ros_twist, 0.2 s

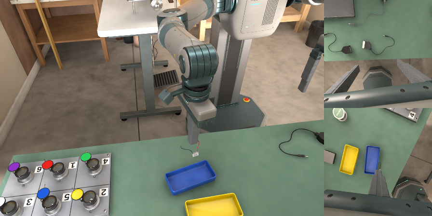R 728 -553 152, -1 1 -100, -99 -11 1, 0. L 669 -104 219, 0 0 -100, 0 -100 0, 128. Camera 1156 -731 681, -73 15 -66, 23 97 -3

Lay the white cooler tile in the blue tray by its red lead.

right_twist: {linear: {x: 0.076, y: 0.017, z: -0.004}, angular: {x: -0.03, y: 0.02, z: 0.03}}
right_gripper: {position: 0.000}
left_twist: {linear: {x: 0.000, y: 0.000, z: 0.000}, angular: {x: 0.00, y: 0.00, z: 0.00}}
left_gripper: {position: 0.128}
